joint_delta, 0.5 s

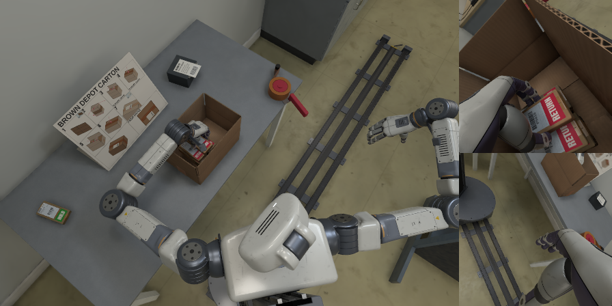R joints 35 95 -20 86 120 -100 -76, 379 -546 234, -4 -17 -98, 23 96 -17, 96, tips 15 -12 123, 21 106 124, 4 107 125, -12 107 122, -28 104 102. L joints 64 47 -62 103 73 -70 3, 561 157 92, -5 6 -100, -68 73 8, 51, tips 15 -11 124, 24 -77 125, 6 -77 125, -10 -42 56, -22 -42 51. Torso joints 610. Base. Camera 8 160 1227, 39 -10 -92, -17 -98 3

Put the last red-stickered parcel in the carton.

Rt500500500i500500501m500500500r500500500l499500500 L500500500499502499499515t500507500i500491500m500491500r500501501l500501501 B500500500
